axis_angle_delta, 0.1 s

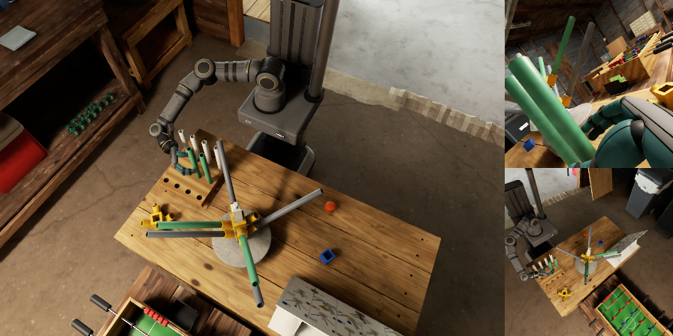R 494 -103 851, -25 95 -17, 97 26 0, 37, tips 8 15 105, 18 64 106, 4 65 106. Base. Camera 921 433 1918, -42 -27 -87, -49 87 -3

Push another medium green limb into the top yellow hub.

position: 0.0 0.0 0.0; gripper: 2.8; thumb: 0.2 0.9 0.0; index: 0.0 -0.6 0.0; middle: 0.0 -0.6 0.0
base: 0.0 0.0 0.0
